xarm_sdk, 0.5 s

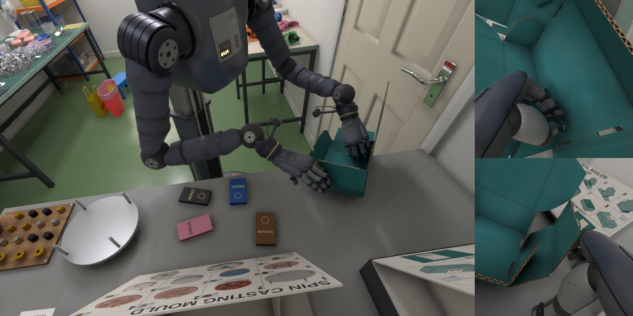R 450 -126 84, 47 3 -88, 88 -4 47, 89, tips 15 -5 124, 20 100 125, 4 98 125, -12 99 122, -28 98 105. L 539 109 20, 47 3 -88, -26 96 -11, 0, tips 15 -33 124, 21 -47 123, 7 -44 122, -12 -49 120, -27 -50 108. Base. Camera 528 -570 634, -42 56 -71, 85 53 -9
right.set_servo_cartesian([449.8, -125.8, 83.7, 152.2, -2.3, 88.8])
right.set_gripper_position(786)
right.move_thumb(14.9, -4.6, 124.1)
right.move_index(19.8, 100.4, 124.9)
right.move_middle(4.0, 98.0, 124.9)
right.move_ring(-12.4, 98.8, 121.9)
right.move_little(-27.9, 98.5, 105.5)
left.set_servo_cartesian([539.4, 108.6, 20.5, -172.9, 27.2, -161.3])
left.set_gripper_position(0)
left.move_thumb(15.1, -33.3, 124.5)
left.move_index(20.7, -47.4, 122.8)
left.move_middle(6.5, -43.7, 122.1)
left.move_ring(-11.8, -48.9, 119.7)
left.move_little(-27.2, -50.2, 108.3)
base.move(0.0, 0.0, 0.0)

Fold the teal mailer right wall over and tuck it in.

right.set_servo_cartesian([453.1, -145.5, 81.4, 154.4, -0.1, 91.0])
right.set_gripper_position(764)
right.move_thumb(15.0, -4.5, 124.1)
right.move_index(27.8, 95.2, 126.6)
right.move_middle(4.1, 97.8, 124.8)
right.move_ring(-12.4, 99.0, 121.9)
right.move_little(-27.9, 98.7, 105.4)
left.set_servo_cartesian([534.0, 98.4, 4.9, -173.0, 25.5, -162.2])
left.move_thumb(20.2, -72.6, 104.7)
left.move_index(19.4, -34.4, 115.6)
left.move_middle(5.3, -39.9, 119.4)
left.move_ring(-11.8, -49.1, 119.7)
left.move_little(-27.3, -49.9, 108.6)
base.move(0.1, 0.0, 0.0)
